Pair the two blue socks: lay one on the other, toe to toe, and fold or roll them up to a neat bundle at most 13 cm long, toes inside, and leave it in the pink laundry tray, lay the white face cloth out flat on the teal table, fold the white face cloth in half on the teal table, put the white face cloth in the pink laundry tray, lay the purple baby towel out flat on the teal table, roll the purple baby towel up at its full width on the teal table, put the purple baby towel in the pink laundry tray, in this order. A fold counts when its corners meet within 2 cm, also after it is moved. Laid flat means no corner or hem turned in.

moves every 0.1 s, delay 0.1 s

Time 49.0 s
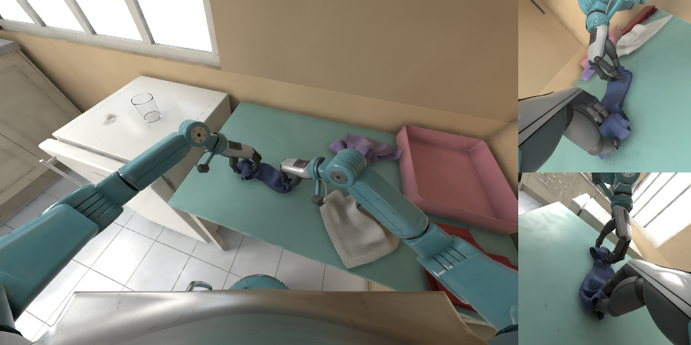C555 R521625327491599508427488567000t515536625i522550625m504550626e594597260 L487625341512599502403512477038t515480624i521426625m504427625e410585284 E500555

L503502501t500496500i500504500m500505500
L503502501t500496500i500504500m500505500
L503502501t500496500i500504500m500505500
L503502501500500500500t500496500i500504500m500505500
L503502501t500496500i500503500m500505500
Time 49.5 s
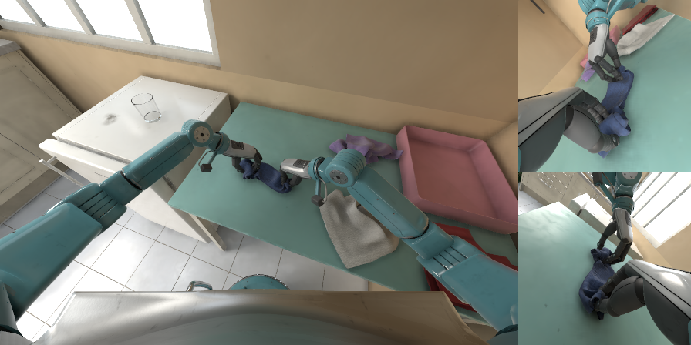C555 R521625327491599508427488567000t515536625i522550625m504550626e594597260 L489625341512599503403513477027t515476624i521433625m504434625e412585284 E500555

L503502501t500495500i500503500m500505500
L503503501t500495500i500503501m500505500
L503503501t500495500i500503501m500505500
L502502501t499495500i500503501m500505500
Lt499494500i500505500m500505500
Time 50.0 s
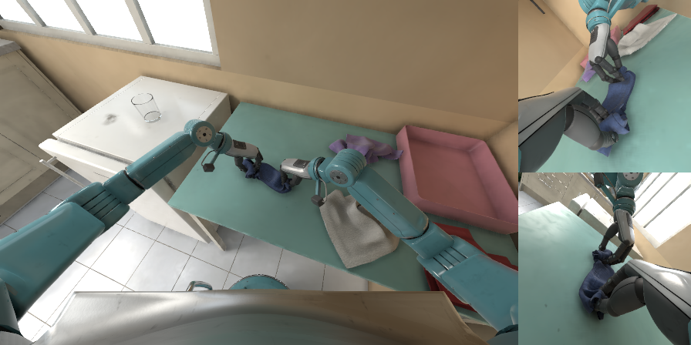C555 R521625327491599508427488567000t515536625i522550625m504550626e594597260 L490625342513599503403513477016t516471625i521439626m504440625e413585285 E500555

Lt500494500i500505500m500505500
Lt500493500i500506500m500506500
Lt500496499i500507499m500506499
Li500508499m500501499
hold
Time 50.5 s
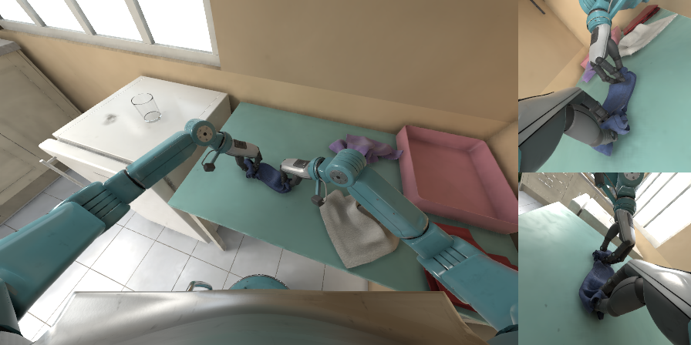C555 R521625327491599508427488567000t515536625i522550625m504550626e594597260 L491625342513599503403513477011t515470626i521444626m504443626e413585285 E500555

Lt501487497i500505498m500504498
Lt501481495i499508496m500507498
Lt502477493i499511495m500508497
hold
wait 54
R504501497 L502490501
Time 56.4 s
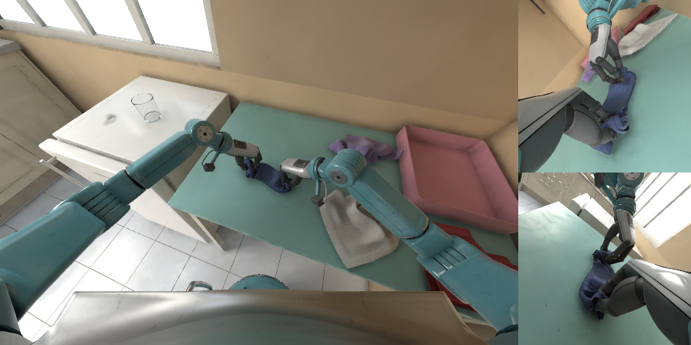C555 R521625327491599508427488567000t515536625i522550625m504550626e594597260 L491625342513599503403513477007t515467625i522445626m504445625e413585285 E500555

R507498495 L505477501499502502500
R509496494 L510476500499506506500
R508496494 L512483499499510510500
R506498496 L513491499498512512500
R504499497 L513496499498513512500
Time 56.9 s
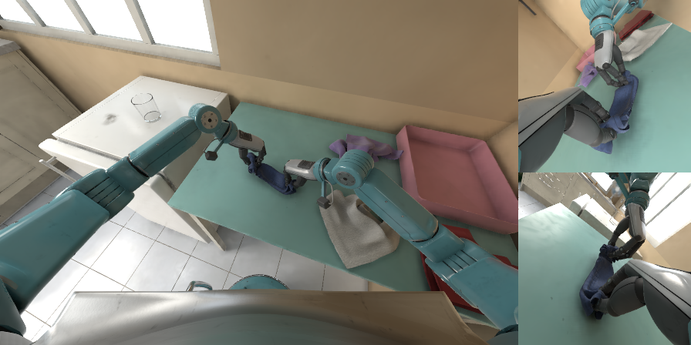C555 R524624324491599508427488567000t515536625i522549625m504550626e598595257 L494616341502600501401502487007t515467625i522445626m503445625e420577293 E500555

R503498498 L513501498499513512500
L513506498500513512500
R501499500 L513512498501513512500
R501500500 L513515498501512512500
L508510499501507507500
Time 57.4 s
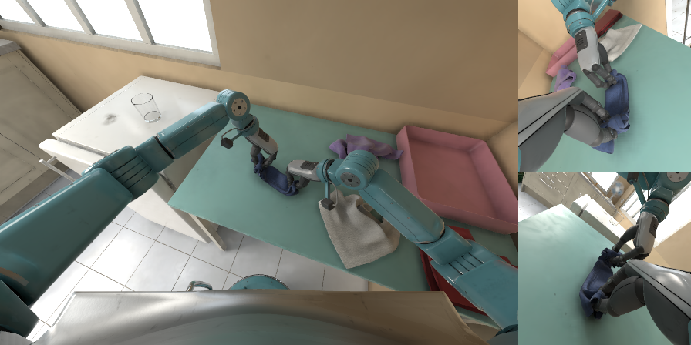C555 R525623323491599508427488567000t515536625i522549625m504550626e599595257 L500619340480598502403480511006t516467625i522445626m503445625e436571299 E500555

L503503500
hold
L500501499500500500500
hold
hold
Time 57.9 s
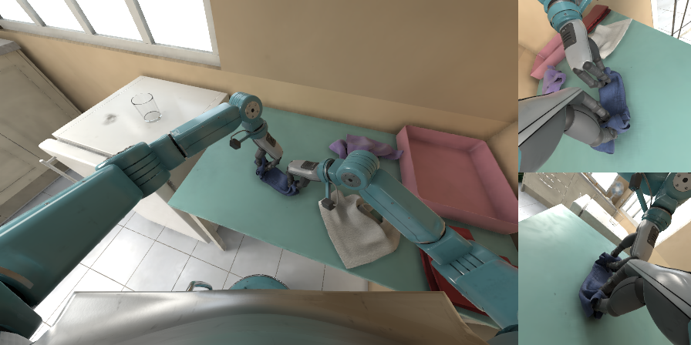C555 R525623323491599508427488567000t515536625i522549625m504550626e599595257 L502621340476597504404476515006t516467625i522445626m504445625e437571299 E500555

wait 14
Lt500486495i499506497m501501498
Lt499499498i499495499m501492500
Lt499509499i500487500m500487500
Lt499511500i500486500m500486501
Lt499511500i500488500m500490500
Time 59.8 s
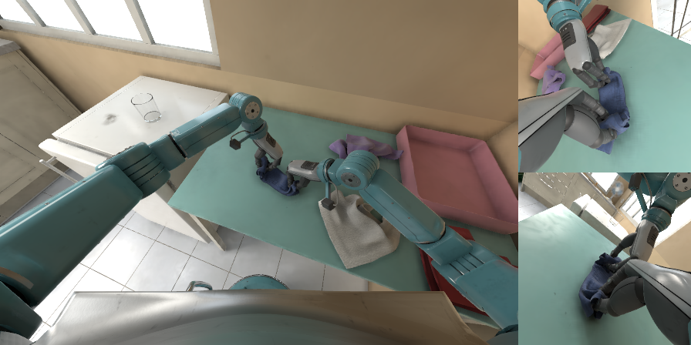C555 R525623323491599508427488567000t515536625i522549625m504550626e599595257 L502621340476597504404476515019t515470624i521436625m504436625e437571299 E500555

Lt500505500i500495500m500495500
Lt500501500i500499500m500499500
R500499500 L500498500i500501500
R499494501 L499486500499498495500i500501500
R497488502 L496473501499496490500
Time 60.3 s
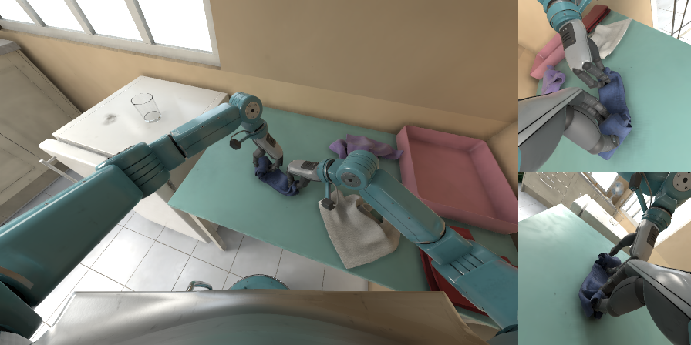C555 R525623323491599508427488567000t515536625i522549625m504550626e599595257 L502620340477597503404476515033t515477624i521429625m504429625e436570299 E500555

R493484505499499499500 L484470503499493488500
R490483507498498497500 L470474505499490489500
R488483508497497496500 L457481508500488491500
R487484509497497496500 L450487509500487492500
R486485510497497496500 L448489509500487493500
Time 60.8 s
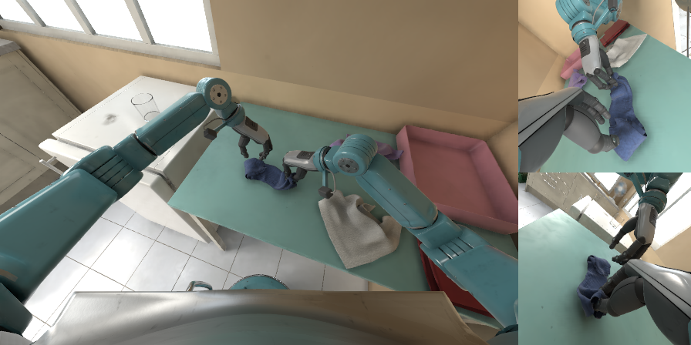C555 R520614327496600504424494565000t515536625i522549625m504550626e593592268 L485606343497600500400497496033t515477624i521429625m504429625e415572294 E500555

R486486510496496496500 L449490509500487494500e459498483
R485488511497495496500 L455491508500486495500
R484489511498494497500 L462492507501484496500
R484491511498493497500 L466494506501482497500
R484493511498492497500 L467494506501482497500
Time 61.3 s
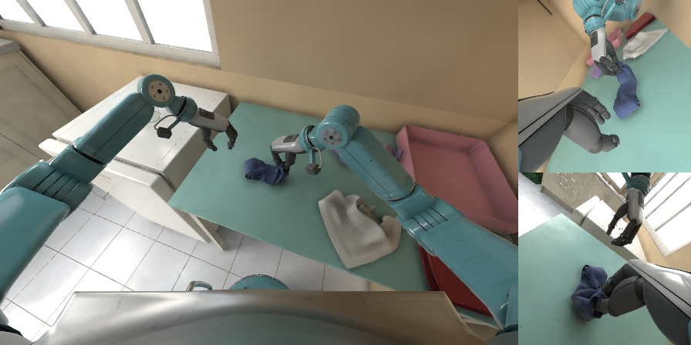C555 R513608332502600499419502558000t514536625i522549625m504550626e583587281 L464602347506600502404506471033t515477624i521429625m504429625e397572285 E500555

R481496512498493497500 L469495505501483497500
R479500513498494497500 L473495505501485498500
R472509517498495495500 L483497503501491499500
R465518521497496494500 L494499501
R470524518497497494500
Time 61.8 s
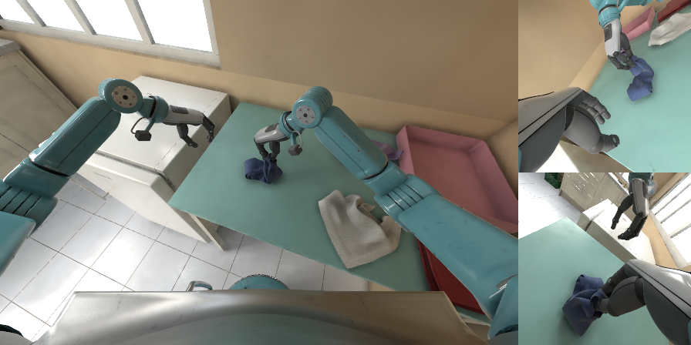C555 R501609340510599495413511548000t514536625i522549625m504550626e567582291 L451599349509599506415510449033t515477624i521429625m504429625e389572278 E500555

R481525511497497494500 L500500500500500500500
R491517505499497496500
R497506502500499499500
R500501500
hold
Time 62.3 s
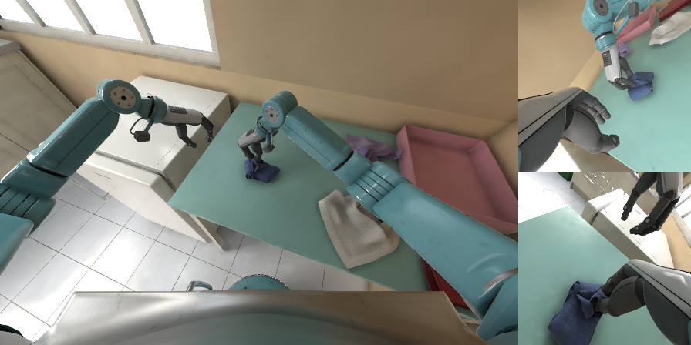C555 R494617344517598492412519544000t514536625i522549625m504550626e560580293 L451599349509599506415510449033t515477624i521429625m504429625e389572278 E500555

hold
hold
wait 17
R510488494502502505500 L506501499t500502500i500498500m500499500
R522477486505504510500 L513503497t500504500i500496500m500496500
R534478480507506512500 L519504494
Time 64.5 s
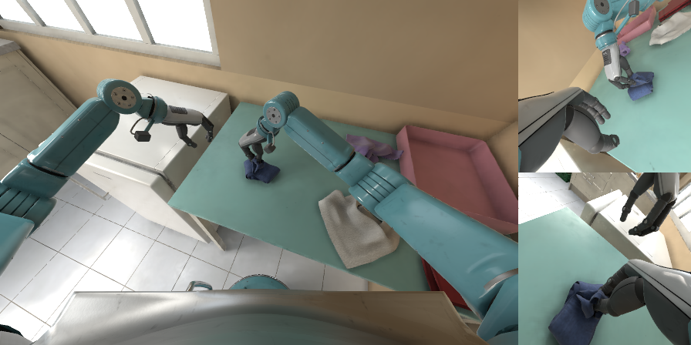C555 R497614342512599494412513546000t514536625i522549625m504550626e568583290 L453600349509599506415510449034t515478624i521429625m504429625e390572278 E500555

R538485477507507512500 L521506493500501500500
R536494477507507512500 L522508493500506500500
R534502478506507511500 L524509493499512500500
R532510479506506511500 L525509494499516500500
R529515480506506510500 L526509494500517499500
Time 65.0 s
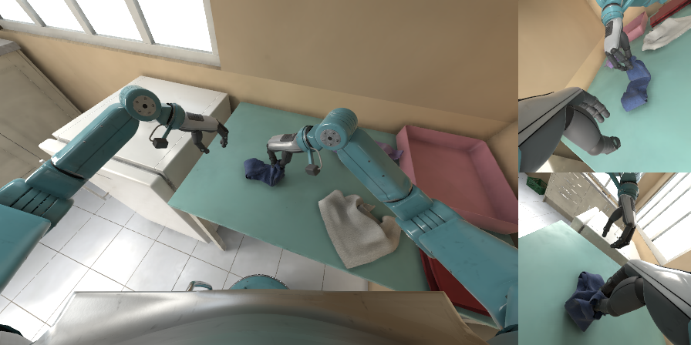C555 R516610330488599509420485558000t514536625i522549625m504550626e592592269 L466604345509600503408510462040t515481624i521426625m504425625e396575282 E500555

R527519481506505509500 L526510493500515499500
R525521482506504508500 L526511493500513500500
R523523483506503507500 L527512494500511500500
R521523486506503507500 L525511495500510500500
R512514492 L515507496500506500500
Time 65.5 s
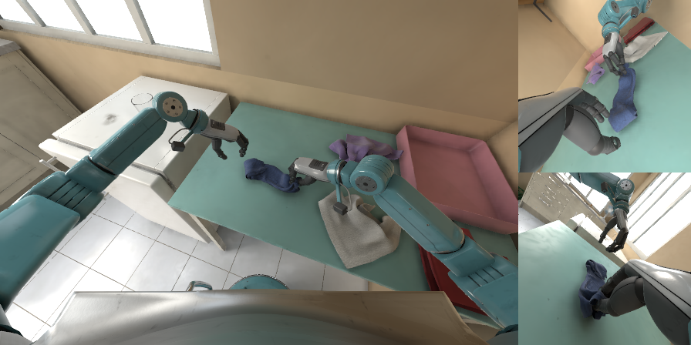C555 R527620321476595520427469561000t514536625i522549625m504550626e607593244 L479609342510599501402511484040t515481624i521426625m504425625e406578287 E500555

R504505497501501501500
hold
L499500500500500500500
hold
hold
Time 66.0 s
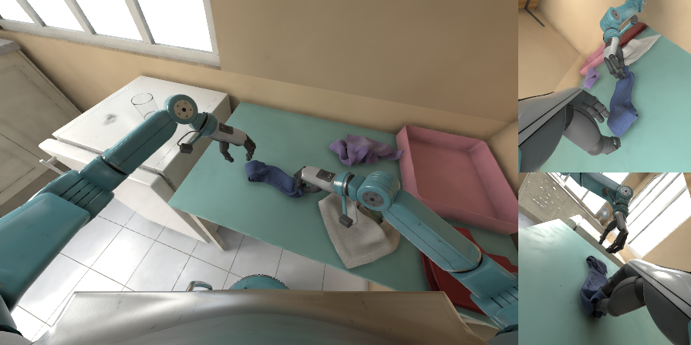C555 R530622320474594523429466561000t514536625i522549625m504550626e608593242 L481610341510599501401510487040t515481624i521426625m504425625e407578287 E500555

hold
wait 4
L510510497501497498500t500496500i500503500m500503500
L519519493501493497500i500502500m500501500
L518523493501494498500t501491499i500505499m500503499
L511522496501496499500t500498500i500501500m500501500
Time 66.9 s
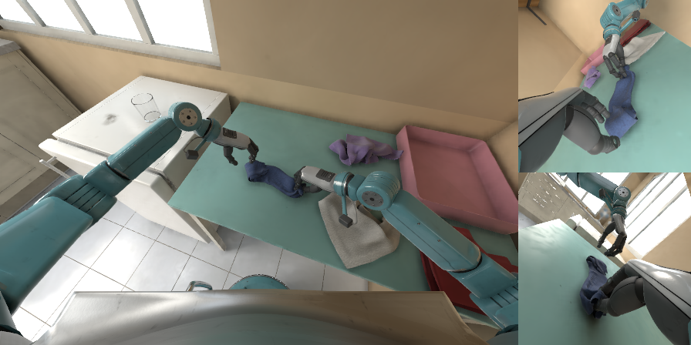C555 R529622320474594522429466561000t514536625i522549625m504550626e607593242 L486616339513599502403513481035t515478624i521428625m504427625e409583285 E500555

L504521498500498499500t500494499i500504499m500503499
L501519499t500503500i500500501m500501500
L500511500
hold
L500500500
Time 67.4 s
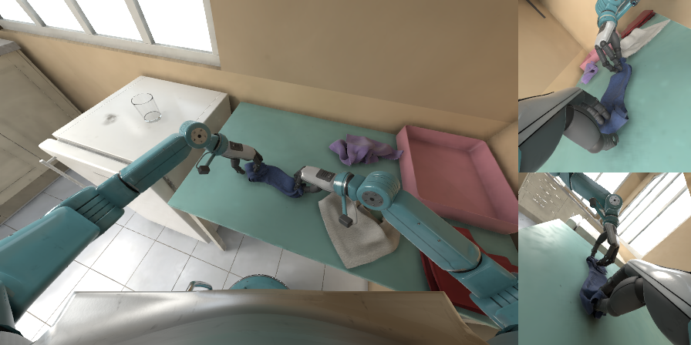C555 R529622320474594522429466561000t514536625i522549625m504550626e607593242 L488624339514599503403514479032t515476624i521430626m504429625e410586283 E500555

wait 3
L500501500
L500502500t500498500i500504499m500502500
L502502501t500496500i500507499m500504500
L503501501i500506500
L503501501t500497500i500504500m500504500
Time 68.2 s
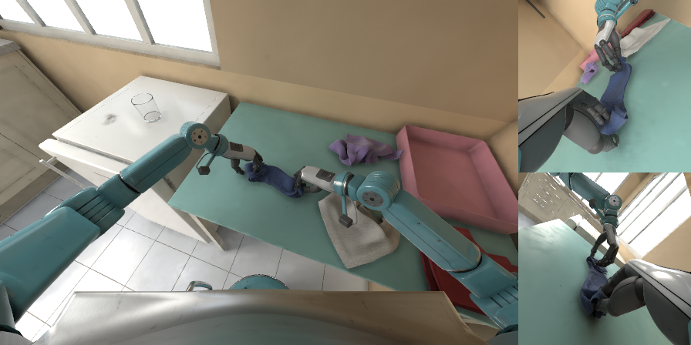C555 R530622320474594522429466561000t514536625i522549625m504550626e607593242 L489625339514599503403514479027t515475624i521434625m504432625e411586283 E500555

L503501501t500497500i500504500m500504500
L503501501i500505500m500504501
L503502501t500497500i500505500m500504500
L503502501t500497500i500505500m500504500
Lt500496500i500505500m500504500
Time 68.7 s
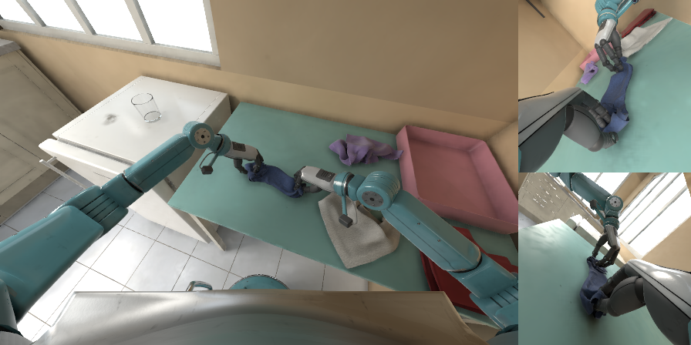C555 R530622320474594522429466561000t514536625i522549625m504550626e607593243 L491625339514599503403514479016t516471624i521441625m504439625e412586283 E500555

L501502500i500505500m500504501
Lt499496501i500506500m500504501
L500503500t500496500i500506499m500505500
Lt500495500i500507499m500506500
Lt500493500i500507499m500506500
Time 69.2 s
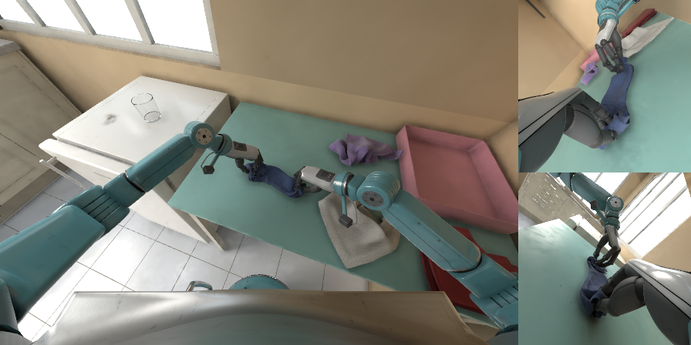C555 R529622320474594522429466561000t514536625i522549625m504550626e607593243 L491625340514599503403515479007t515467625i521446626m504444626e412586284 E500555

Lm500506500
Lt500492499i499506498m500506499
Lm500503499
Lt501485496i499509497m500505498
Lt502479493i498512495m500506497
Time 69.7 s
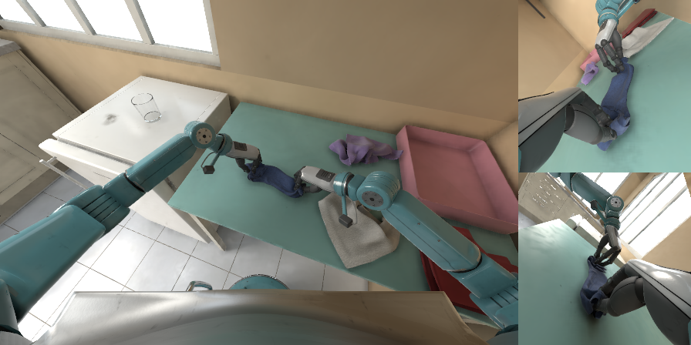C555 R529622320474594522429466561000t514536625i522549625m504550626e607593243 L491625340514599503403515479001t515466626i521450626m504449626e412586284 E500555

Lt502477492i498513495m501507497
hold
hold
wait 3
L499501500500500502500
R501501499502500503500 L503491500498502506500
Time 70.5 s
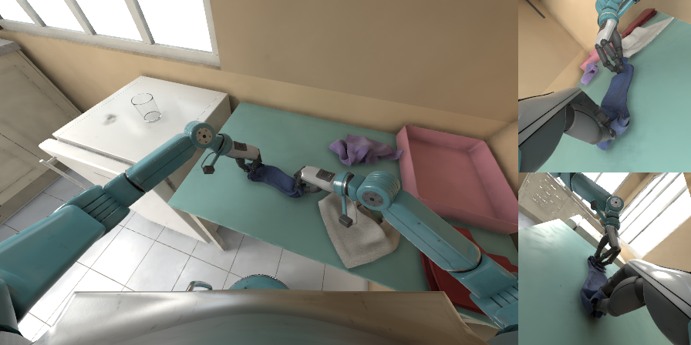C555 R529622320473594523429465561000t514536625i522549625m504550626e608593243 L491624340512599503403512479001t514465626i520450625m505449626e413586284 E500555

R503502498504500506500 L507480500497504511500
R504501498505501506500 L511478501498507514500
R503501498504501505500m500491495 L513484500498510514500
R502500498503500504500 L514491499498512513500
R503500499503500503500 L516495498499513512500
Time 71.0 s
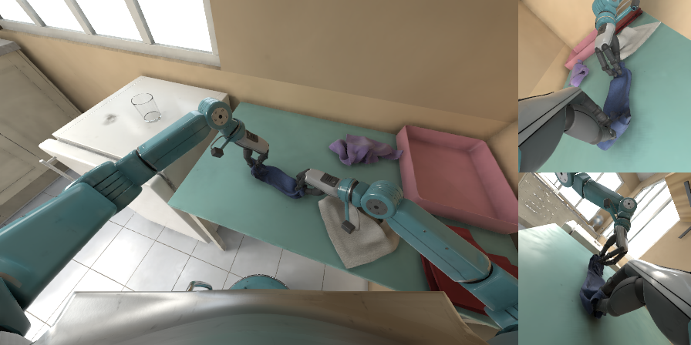C555 R531622319465589530433454558000t514536625i522549625m503550626e610591237 L497616339488599499401488496001t514466626i520450625m505450626e424576295 E500555

L517498497500514511500
L517501496501514510500
L517505495501514510500
L517508494501515509500
L518510493502516508500
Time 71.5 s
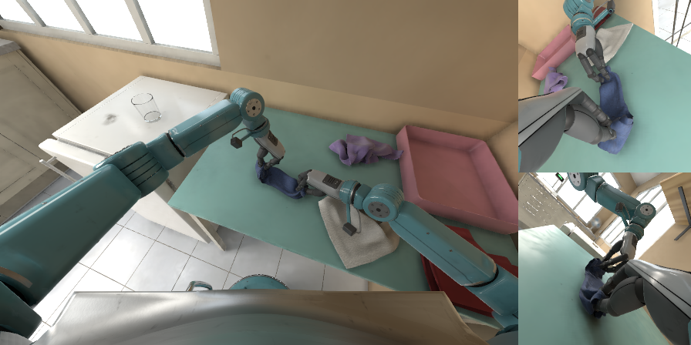C555 R531622319465588531433453558000t514536625i522549625m503550626e611591237 L504618337472596505406472519000t514466626i520450625m505450626e440569299 E500555

L517511492502515507500e525492502
L511508494501509504500e515494502
hold
L500500500
hold
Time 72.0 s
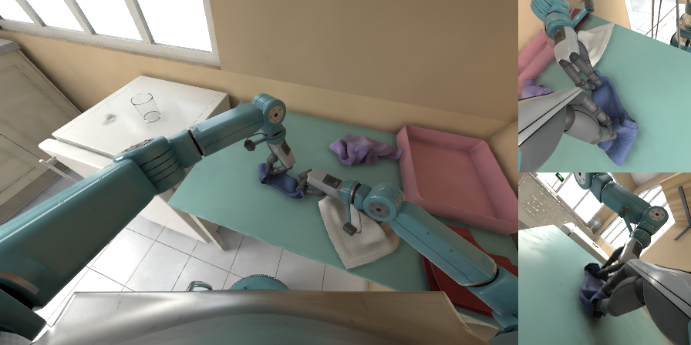C555 R531622319465588531433453558000t514536625i522549625m503550626e611591237 L509620335467594511412465532000t514466626i520450625m505450626e447567300 E500555

hold
hold
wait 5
L501500500499500498500t502481494i500509497m499502498
L502500499499500495500t501495497i502495500m499491499
L502500499498500494500t501509498i502483501m499483500
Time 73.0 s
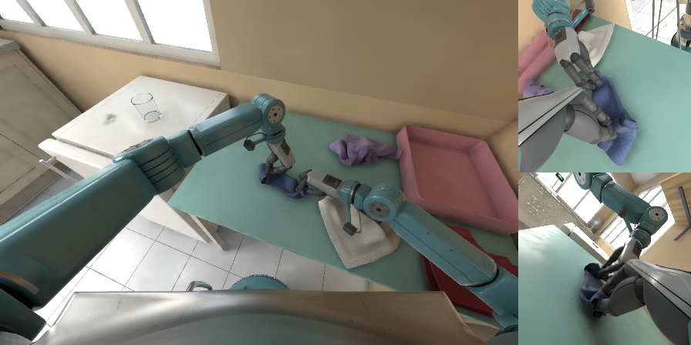C555 R531622319465588531433453558000t514536625i522549625m503550626e611591237 L509620335469595510411467532001t514466626i520450625m504450625e446568300 E500555

L502500499498500494500t501514499i501480501m500479501
L502500500498499494500t501517499i500481499m500485500
L502500500498499494500t500509500i500490499
L501500499498500495500t500503500
L501499499498500494500
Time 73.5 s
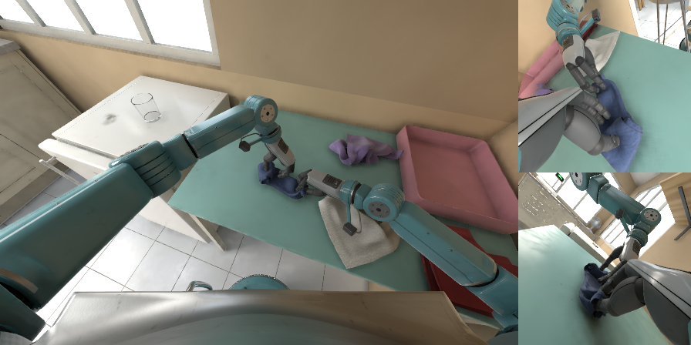C555 R531622319465588531433453558000t514536625i522549625m503550626e611591237 L511620335480598507408479532037t515480624i521428625m504428625e443570299 E500555

L502497499498499494500
L501494500498498493500i500501500
L499484501498496492500
L495475502497493490500
L485470505497489490500
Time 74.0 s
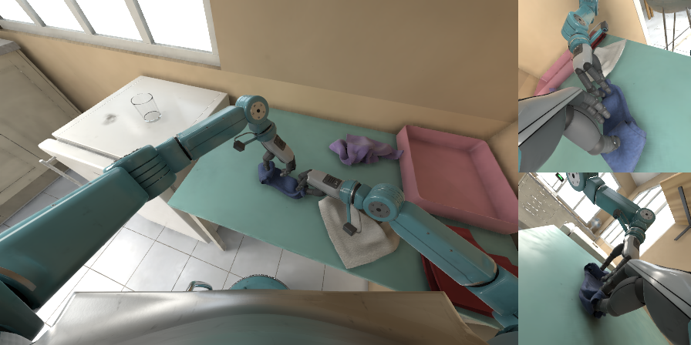C555 R531622319465588531433453558000t514536625i522549625m503550626e611591237 L511615334493600503404492528036t515479624i521428625m504428625e437572298 E500555

L474471507498487490500
L465477509499485492500
L461485509499483494500
L458491509499483496500
L456493509499483496500
